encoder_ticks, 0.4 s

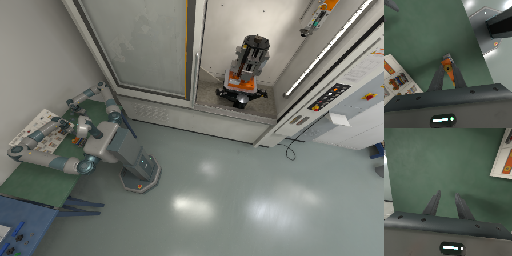R joints 101 53 -106 107 -86 82 -36, 580 -318 78, 0 0 -100, 100 -1 0, 46. L joints 107 6 -102 103 -75 77 -19, 502 -79 133, 0 0 -100, -93 38 0, 26. Torso joints 686. Base. Camera -731 395 1460, 5 -52 -85, -98 -18 5
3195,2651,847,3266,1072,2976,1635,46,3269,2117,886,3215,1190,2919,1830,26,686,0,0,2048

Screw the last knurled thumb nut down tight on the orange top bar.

3195,2651,847,3265,1072,2976,1634,46,3221,2124,933,3213,1152,2969,1172,14,686,0,0,2048
